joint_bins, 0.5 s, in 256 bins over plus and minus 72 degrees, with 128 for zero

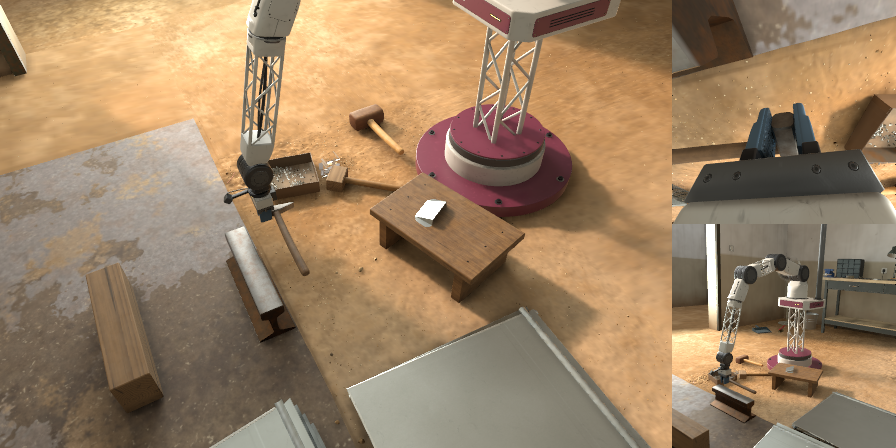R joints 2 76 23 66 -1 14 1, 874 -33 115, 0 0 -100, -3 -100 0, 25. Camera 1109 1221 1321, -25 -65 -71, -91 41 -6

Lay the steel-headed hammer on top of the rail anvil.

123 126 123 123 130 141 130 0
